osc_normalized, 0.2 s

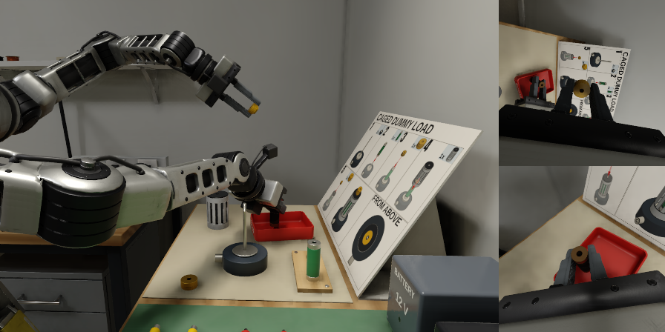R 626 162 51, 54 59 -60, 74 -67 0, 21. L 577 235 279, 79 2 -62, 61 -21 77, 26. Camera 484 -568 319, 11 97 -22, 99 -11 -1

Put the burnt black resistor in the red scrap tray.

[-0.001, 0.003, -0.022, 0.000, 0.000, 0.000, 0.13, 0.000, 0.000, 0.000, 0.000, 0.000, 0.000, 1.00]
